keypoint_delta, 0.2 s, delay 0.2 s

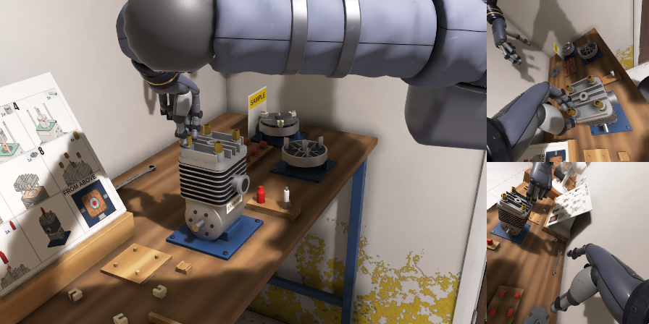R -114 287 1237, 0 100 0, -69 0 -73, 96, tips 15 -12 123, 24 104 125, 7 106 125, -10 40 66, -21 39 59. L -108 363 898, 0 100 -1, -23 -1 -97, 19, tips 15 -30 124, 24 -64 126, 6 -64 125, -10 -40 66, -22 -39 59. Base. Camera 1380, -1 42 91, 100 1 0

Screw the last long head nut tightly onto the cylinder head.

R500500501t500500500i500502499m500500500r500500500l500500500 L501499500517501505485501497t500500500m500499500r500500500l500500500 B500500500
